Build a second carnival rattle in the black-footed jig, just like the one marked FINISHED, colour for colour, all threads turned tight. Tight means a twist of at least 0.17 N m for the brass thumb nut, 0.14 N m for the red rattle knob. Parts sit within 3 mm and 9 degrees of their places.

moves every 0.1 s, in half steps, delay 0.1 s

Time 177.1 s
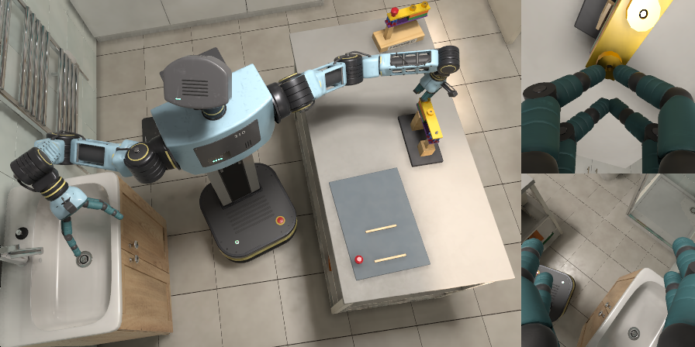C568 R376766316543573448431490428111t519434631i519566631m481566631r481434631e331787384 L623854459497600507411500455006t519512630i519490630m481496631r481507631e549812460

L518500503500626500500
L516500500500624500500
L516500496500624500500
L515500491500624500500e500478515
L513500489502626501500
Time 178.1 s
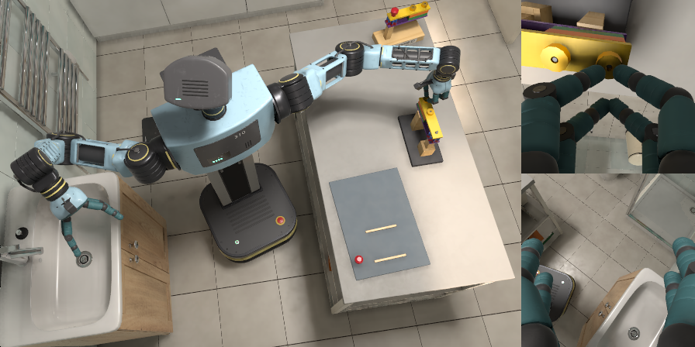C568 R376766316543573448431490428111t519434631i519566631m481566631r481434631e331787385 L629854455508600500492500600006t519512630i519490630m481496631r481507631e549805465

L497500487500588500500
L498500491500556500500
hold
L498500499
hold
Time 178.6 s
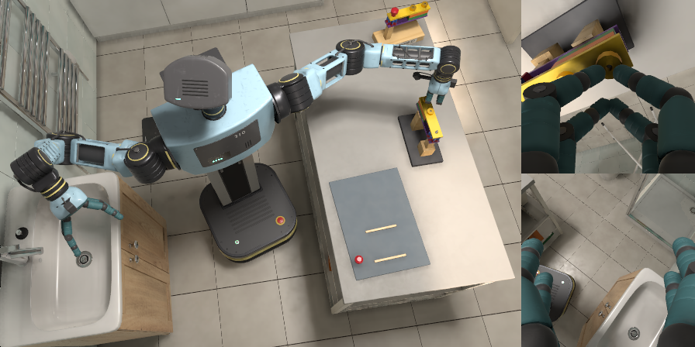C568 R376766316543573448431490428111t519434631i519566631m481566631r481434631e331787384 L629854453508600497533500594006t519512629i519490630m481496631r481507631e550804465

hold
L499500502500494500500t500492497i500513494m500516491r500484492
L499500502500484500500t500497499i500506497m500505496r500494496
L500500506500464500500t500502501i500497501m500492500r500505500
L500500508502440501500t500504501i500494501m500488500r500509500e498498501
L499500512502412501500t500505502i500493502m500490501r500509501
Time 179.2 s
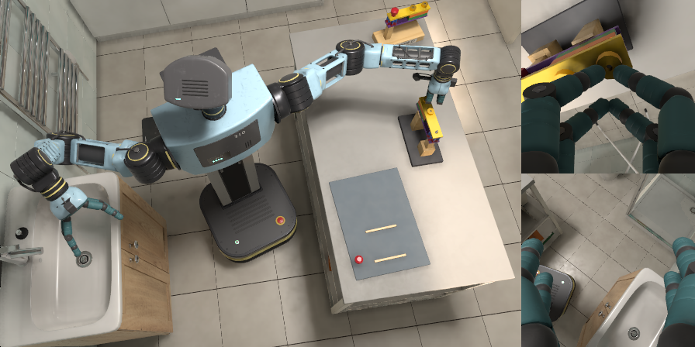C568 R376766316543573448431490428111t519434631i519566631m481566631r481434631e331787384 L629854454508600498519500598007t519512630i519489630m481492630r481509630e550804465

L498500516500390500500t500505502i500493502
L495500517501378498500t500502500
L492500516500374500500i500496501
L488500513500374500500t500499500i500500499
L483500510500374500500i500502499
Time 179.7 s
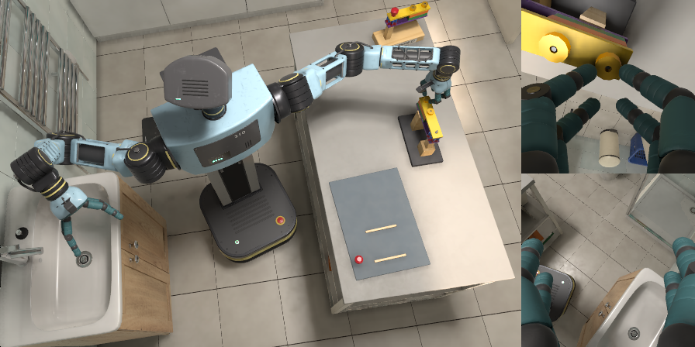C568 R376766316543573448431490428111t519434631i519566631m481566631r481434631e331787384 L628854458506600505436500577019t519517631i519481632m481484631r481516631e549807464

L481500508502374501500e500510494
L481500503502374501500
L482498499500374500500i500501500
L480498497500374500500
L481500493500374500500
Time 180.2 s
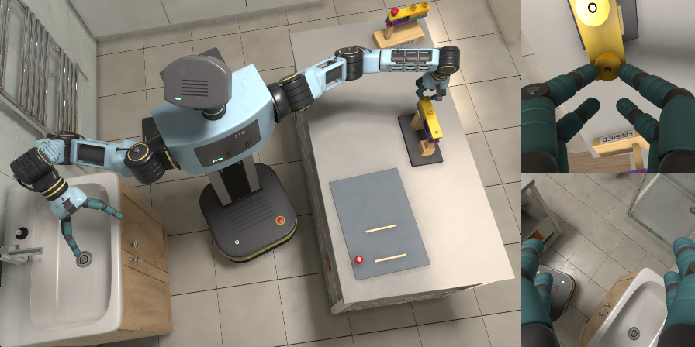C568 R376766316543573448431490428111t519434631i519566631m481566631r481434631e331787384 L624854460499600508401500488017t519517631i519483631m481484631r481516631e549810462

L482500489502374501500
L485500486502374501500
L488500484502374501500e504520478
L490500483500374500500e504518478
L494500482500374500500
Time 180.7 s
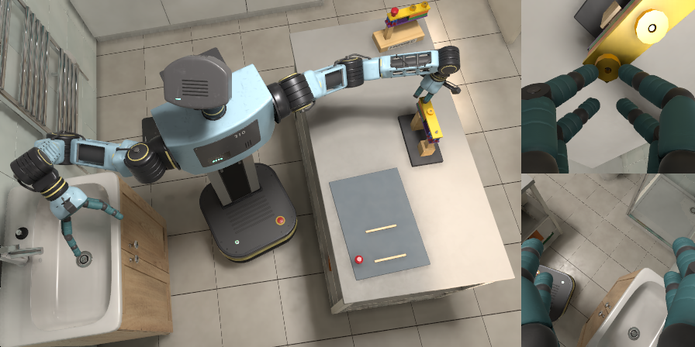C568 R376766316543573448431490428111t519434631i519566631m481566631r481434631e331787384 L621854457493600504456500410017t519516631i519484631m481484631r481516631e550815457

L497500481500374500500
L501500480500378500500
L503500482502394501500
L504500486502418501500
L502500492500452500500
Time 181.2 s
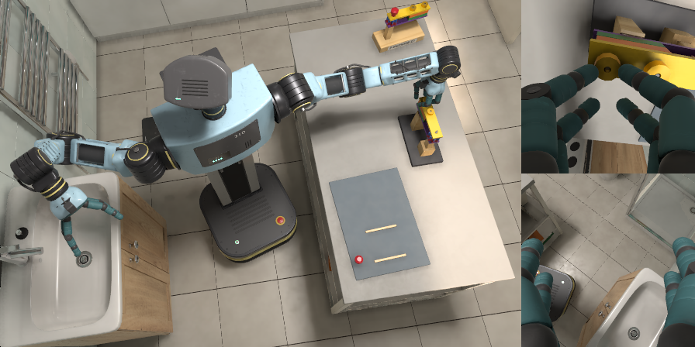C568 R376766316543573448431490428111t519434631i519566631m481566631r481434631e331787385 L621854453493600496545500411017t519516631i519484631m481484631r481516631e551820450

L501500496500478500500
hold
hold
hold
hold
hold
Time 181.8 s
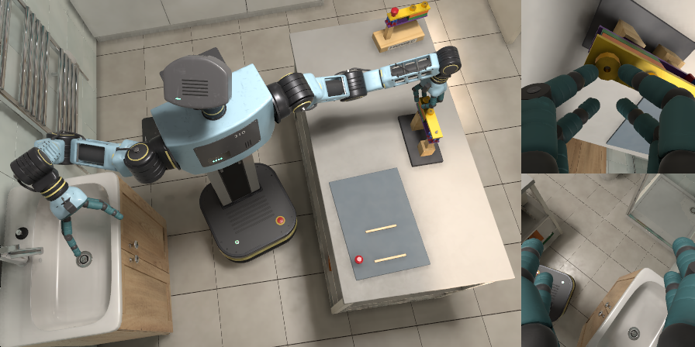C568 R376766316543573448431490428111t519434631i519566631m481566631r481434631e331787385 L621854452493600495558500418017t519516631i519483631m481484631r481516631e552820449

L499500498
Li500500501
hold
L499500498
Li500501500
hold
Lt500494500i500502500m500505500r500495500
L498500499500502500500
L498500501t500499500m500505500r500495500
L498500501500502500500m500505500r500495500
L499500502500504500500m500505500r500495500
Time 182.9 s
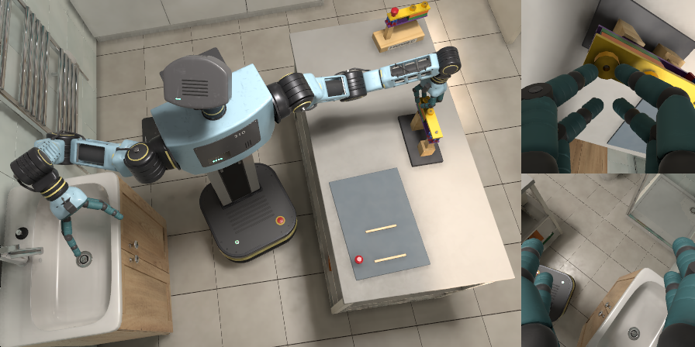C568 R376766316543573448431490428111t519434631i519566631m481566631r481434631e331787385 L621854452494600496557500418015t519514632i519484632m481489631r481511631e551820449

L499500502500506500500i500501499m500505500r500495500
L498500501500512500500t500499499m500505500r500495500
L497500503500532500500t500493497i500509497m500506497r500494497
L496500507500556500500t500492497i500511497m500507496r500493496e496488522
L495500511499584502500t500493498i500510497m500507496r500493496e494482530
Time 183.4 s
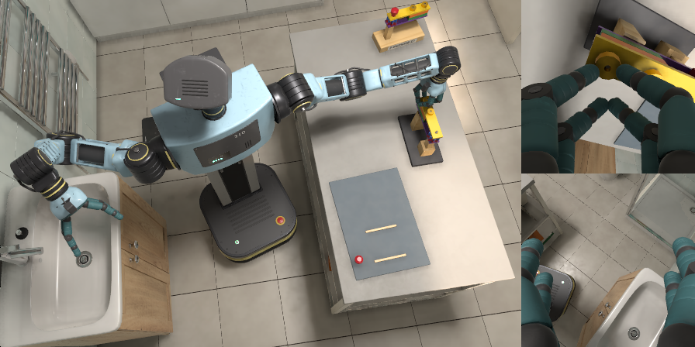C568 R376766316543573448431490428111t519434631i519566631m481566631r481434631e331787385 L621854453493600497545500411008t519512630i519487631m481494631r481507631e551819451

L496502515499606502500t500495499i500509497m500508496r500492496e493480533
L499502518499620502500t500494498i500510496m500510495r500491495e494478531
L501502519498624499500i500511496m500511495r500490495e494478531
L506502518498626499500t500493497i500513495m500512494r500488494
L510502515500626500500t500492497i500514494m500513494r500487494
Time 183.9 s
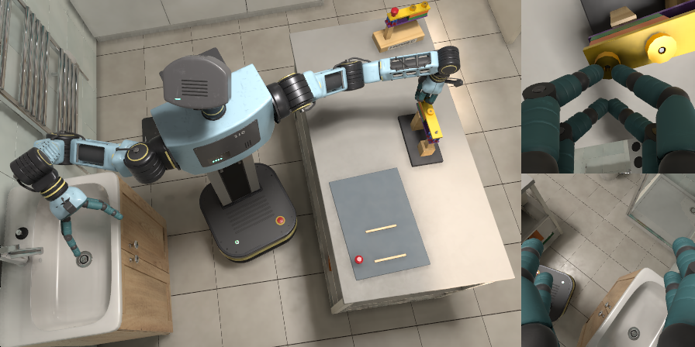C568 R375766316544573448431490428111t519434631i519566631m481566631r481434631e331787385 L620853457493600503462500408006t519511630i519488631m481495630r481506630e550815458

L513502514500626500500t500491496i500515493m500514492r500486493
L516502510500626500500t500490495i500516492m500515491r500485492
L517502507500626500500t500489495i500517492m500516491r500484491
L518502503500624500500
L519502499500624500500
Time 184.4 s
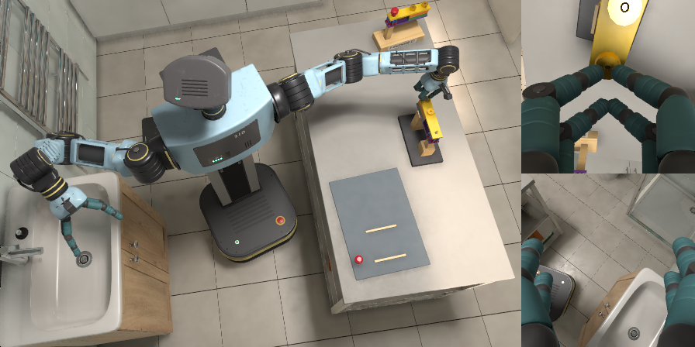C568 R376766316543573448431490428111t519434631i519566631m481566631r481434631e331787385 L624854460499600508402500481006t518511630i519488630m481495630r481506630e549810462

L518502494502626501500e500478515
L517502492502626501500e500478515
L516502488500626500500
L514502485500626500500
L511502482500626500500
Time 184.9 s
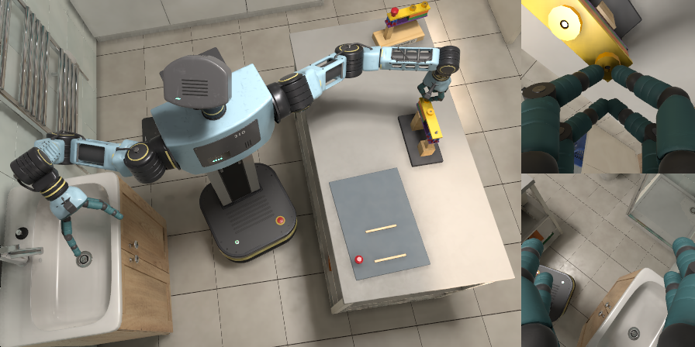C568 R376766316543573448431490428111t519434631i519566631m481566631r481434631e331787384 L628854458506600505430500572006t518511630i519489630m481495630r481506630e549806465

L507502481500626500500
L503502480500622500500
L501502482500608500500
L498502485500588500500
L498502491500556500500
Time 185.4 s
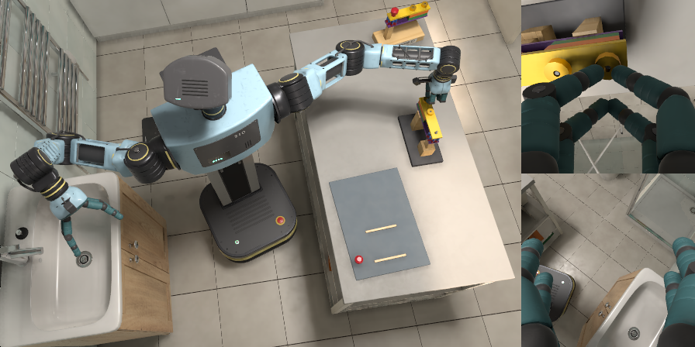C568 R376766316543573448431490428111t519434631i519566631m481566631r481434631e331787384 L629854454508600499516500599006t518511630i519489630m481495630r481506630e550804465

hold
L499502498
hold
hold
L500500500500500500500
hold
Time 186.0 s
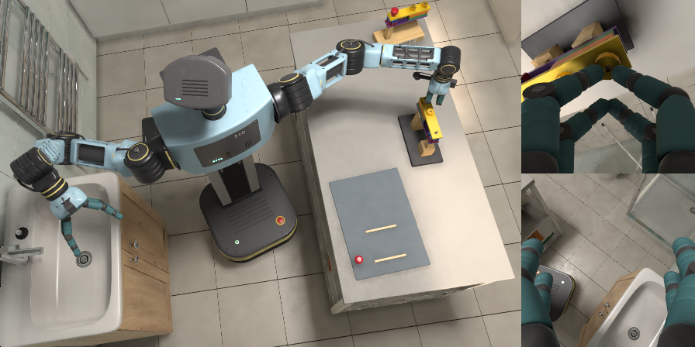C568 R376766316543573448431490428111t519434631i519566631m481566631r481434631e331787384 L629854454507600497533500594006t518511630i519488630m481495630r481506630e550803465

hold
hold
L498500499500492500500t500490495m500515492r500485492
L498502501501484498500t500495498i500510496m500507496r500493496
L499502504501462498500t501502500i500500499m500495500r500505500
L500502508501438498500t501505501i500495501m500488501r500511501
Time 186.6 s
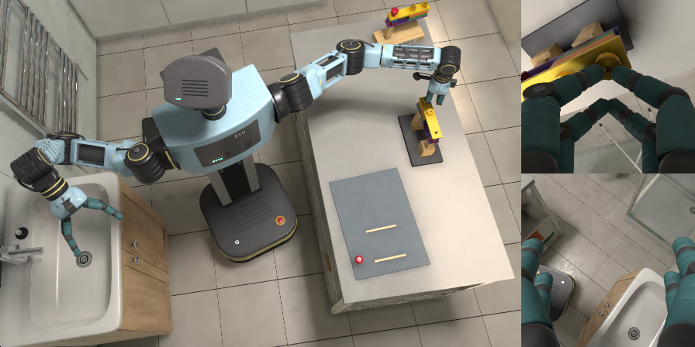C568 R376766316543573448431490428111t519434631i519566631m481566631r481434631e331787384 L629854454508600498527500596006t518511630i519489630m481494630r481506630e549804465

L501502513500410500500t501506501i500494501
L498502516500390500500t500506501i500493501
L495502517500378500500t500505501i500495501
L492500516500374500500i500496501m500499500r500501500e497510495
L488500513500374500500t500500501i500499501e500510494
